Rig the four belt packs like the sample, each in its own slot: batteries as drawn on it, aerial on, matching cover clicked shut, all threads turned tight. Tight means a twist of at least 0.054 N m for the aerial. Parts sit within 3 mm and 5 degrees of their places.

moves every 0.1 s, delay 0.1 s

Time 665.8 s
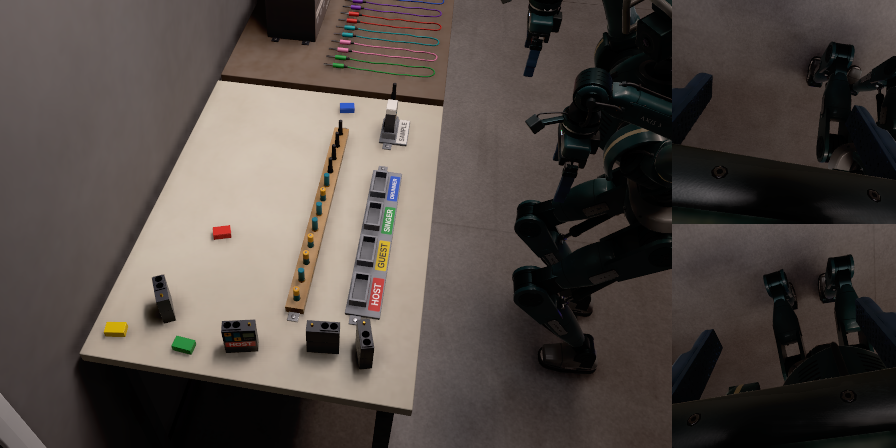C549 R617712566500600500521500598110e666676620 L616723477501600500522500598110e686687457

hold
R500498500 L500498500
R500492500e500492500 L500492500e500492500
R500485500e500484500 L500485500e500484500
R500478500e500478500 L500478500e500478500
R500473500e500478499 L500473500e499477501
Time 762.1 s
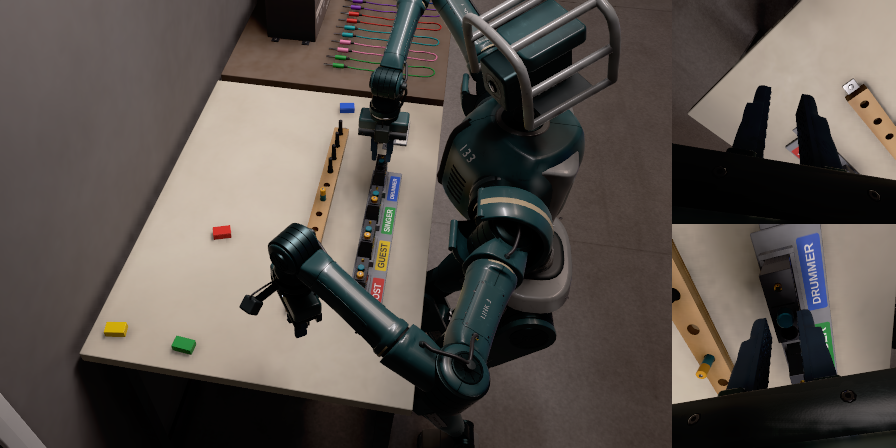C549 R529756530500600500598500483029e555672592 L488740400500600500458500591022e546707358

R448509481e466505471
R447519481
R448523481
R456522483
R469516488
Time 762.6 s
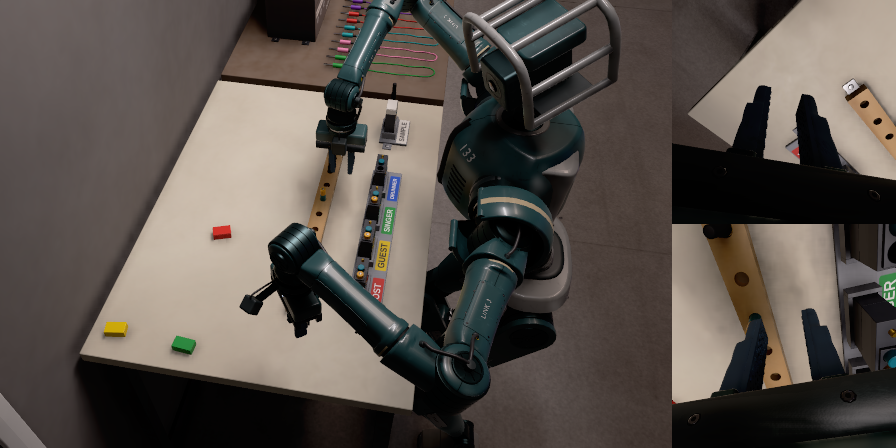C549 R502762520501600500598499483029e538679577 L488740400500600500458500591022e546707358

R482509494
R492503498
R498501499
hold
hold
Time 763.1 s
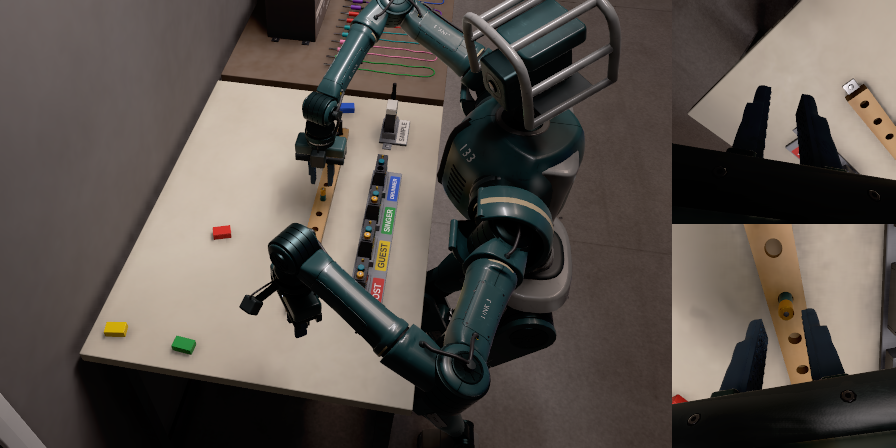C549 R496765517500600500598500483029e535681574 L488740400500600500458500591022e546707358

hold
R501507500
R502515500
R502518500
R501515500500500500470
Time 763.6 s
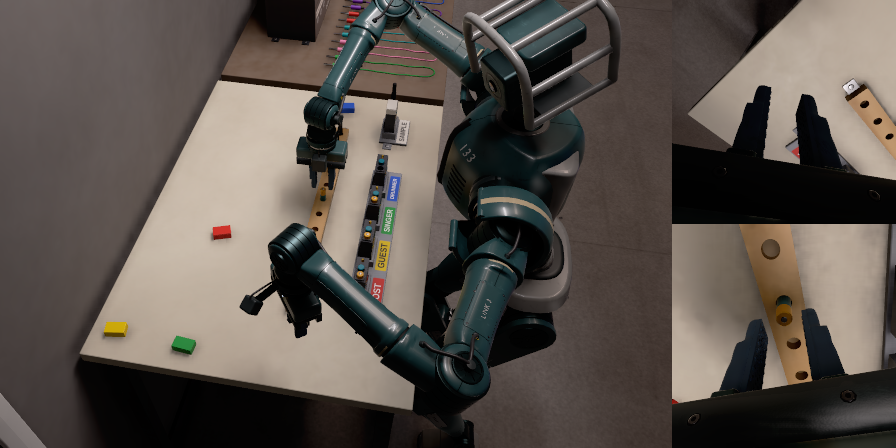C549 R496770517500600500598500483029e534683574 L488740400500600500458500591022e546707358

R500509500
R500505500
hold
hold
R500492500e503493499
R503480500
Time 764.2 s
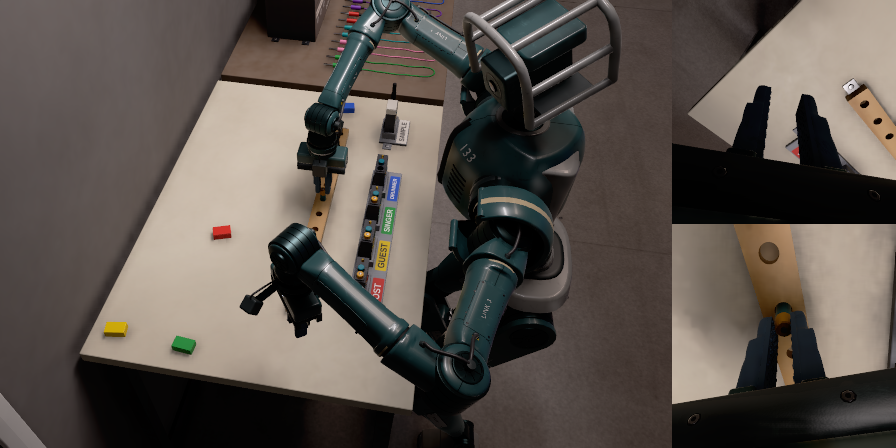C549 R496772517500600500598500483012e534683574 L488740400500600500458500591022e546707358

R514466503
R529459508
R543460512
R552466514
R556472515e539480526
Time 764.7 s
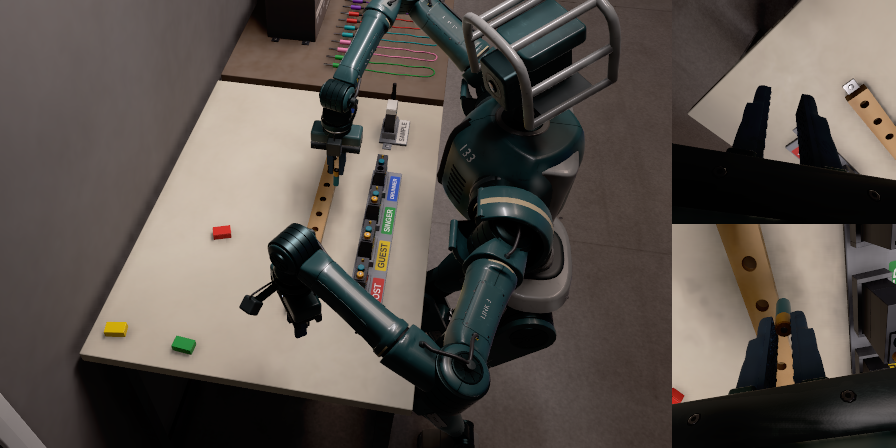C549 R507756520499600500598501483012e543674580 L488740400500600500458500591022e546707358

R554476514e538484523
R542487511e528491517
R527498507
R513503503
hold
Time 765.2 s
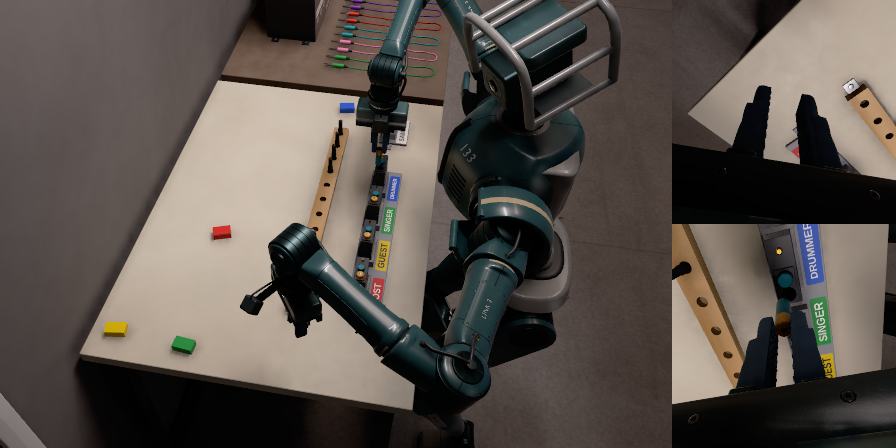C549 R530747526499600500599501483012e559668591 L488740400500600500458500591022e546707358

hold
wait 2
R499501500
R499503500
R499505500
R500507500
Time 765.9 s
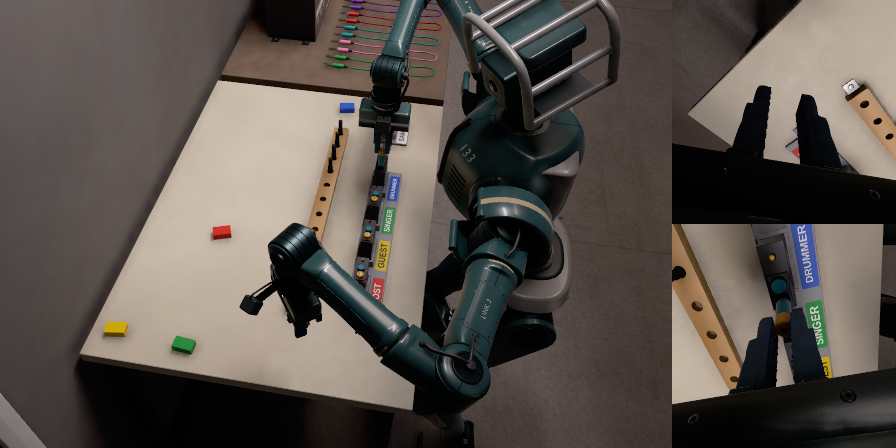C549 R531748526500600500598500483012e559668591 L488740400500600500458500591022e546707358

R500508500
R500509500
R500512500
R500516500
R500518500
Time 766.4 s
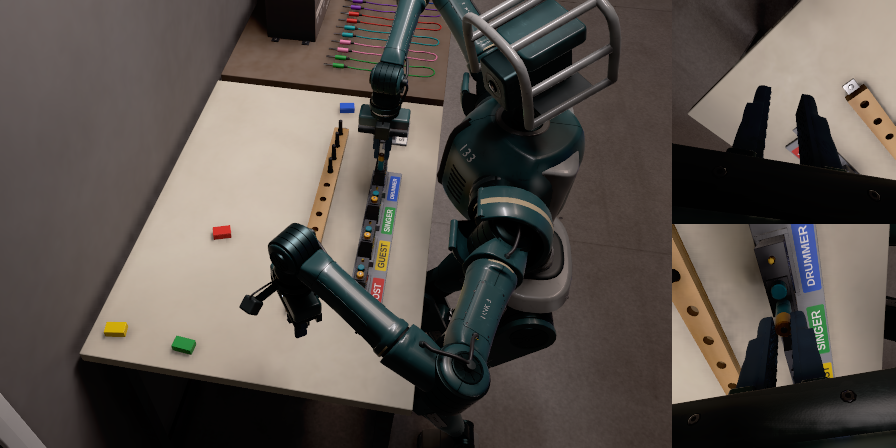C549 R531753526500600500599500483012e556670591 L488740400500600500458500591022e546707358

R500518500
R500514500
R500509500
R500504500
hold
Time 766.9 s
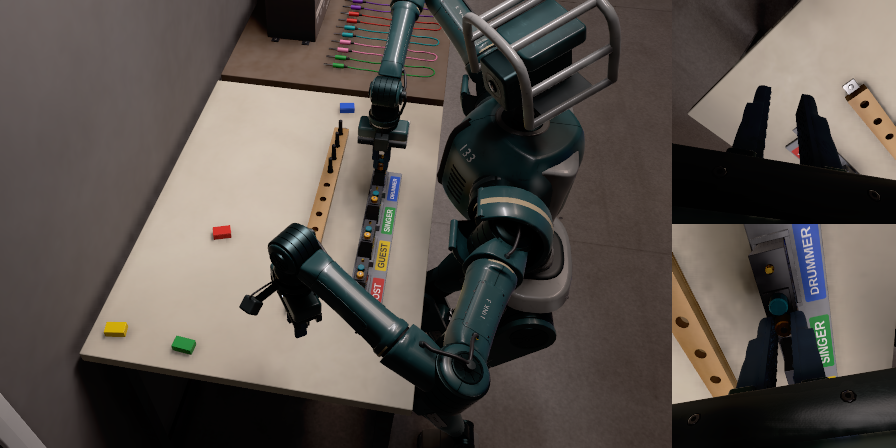C549 R531761526500600500598500483012e553672590 L488740400500600500458500591022e546707358

R500500500
hold
R500500500500500500510
hold
hold
hold
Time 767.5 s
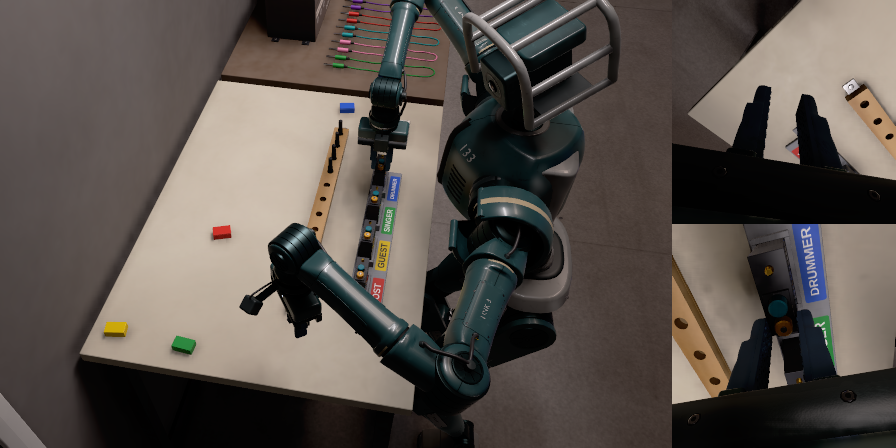C549 R531761526500600500598500483022e553672590 L488740400500600500458500591022e546707358

R500498500
R499490501e507494501
R497483506500497500504
R489485524500485500500
R480493543499473500500
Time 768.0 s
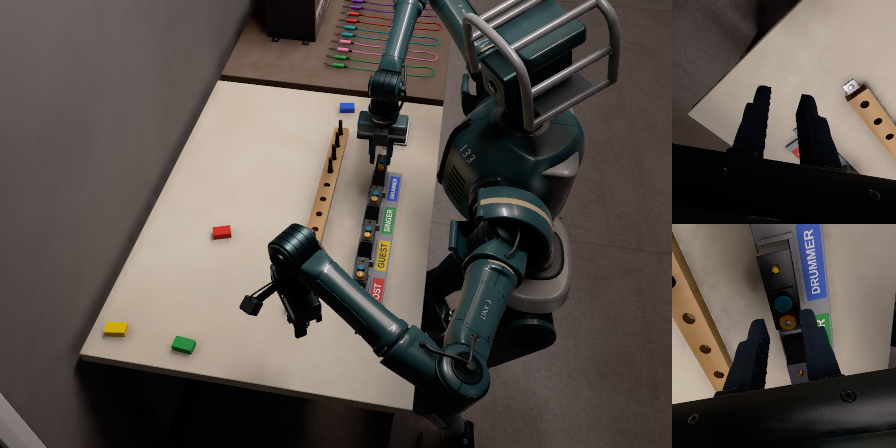C549 R529755530500600500600500491026e557672594 L488740400500600500458500591022e546707358

R475503555499466500500
R474508557500464500500
R473511558501463500500e520534527
R473512558501463500500
R473512558500463500500
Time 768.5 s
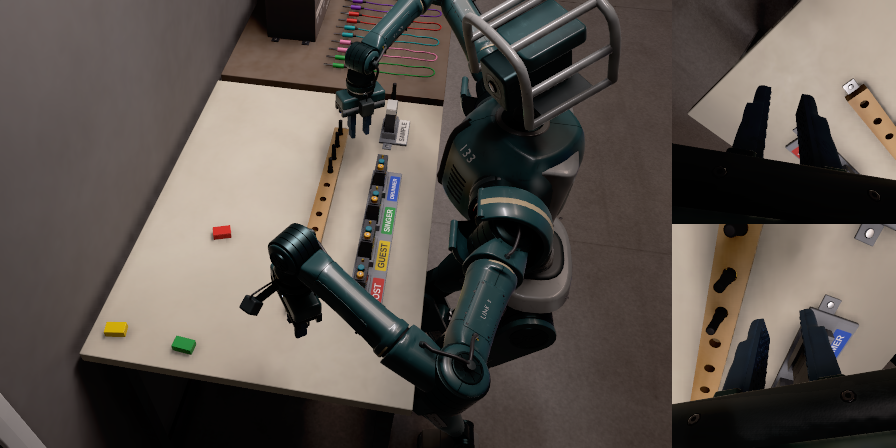C549 R516759559500600499586500551026e569689610 L488740400500600500458500591022e546707358

R475511555500465500500
R480509543500473500500
R486506529501482501500
R492502514501491501500
hold
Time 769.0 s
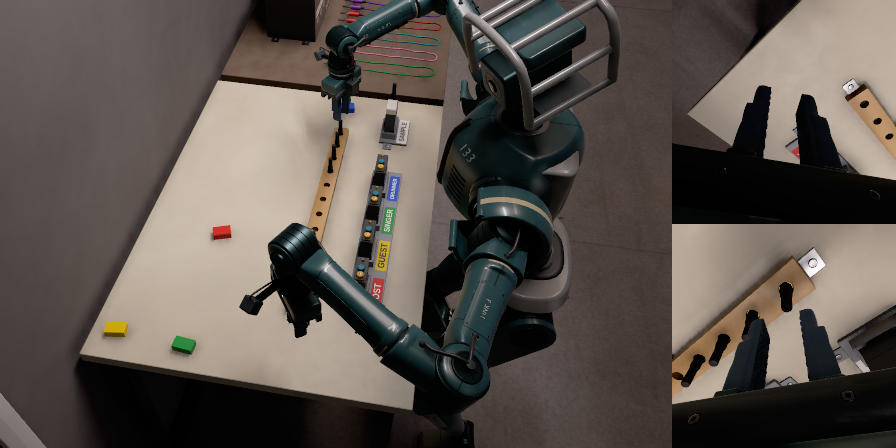C549 R507763579500600500559500581026e573695613 L488740400500600500458500591022e546707358

hold
hold
R500500500
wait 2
R500506500
R500512500
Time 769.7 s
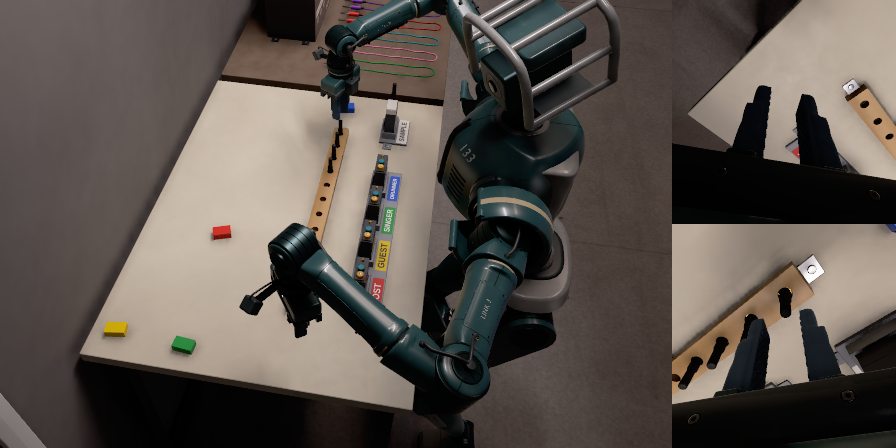C549 R507763579500600500558500582026e573696613 L488740400500600500458500591022e546707358

R501521501
R501525501e497514502
R501522501e498512502
R501514501500500500473e499506501
R500507500
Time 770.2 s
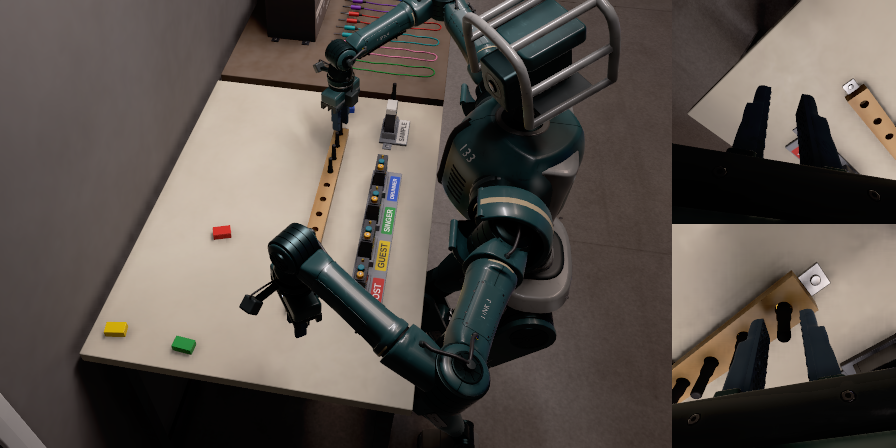C549 R507773580500600500558500582023e571700614 L488740400500600500458500591022e546707358

R500504499
hold
hold
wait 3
R500491500
R501480499500498500500
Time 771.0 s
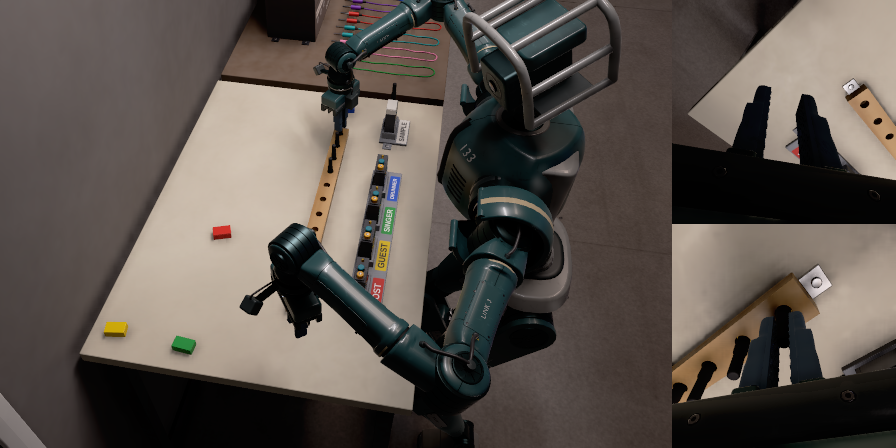C549 R507773579500600500558500582010e571700614 L488740400500600500458500591022e546707358

R506466489500491500500
R514459478500482500500
R522462464500471500500e504485498
R528472455499463500500e499485495
R531481449499459499500
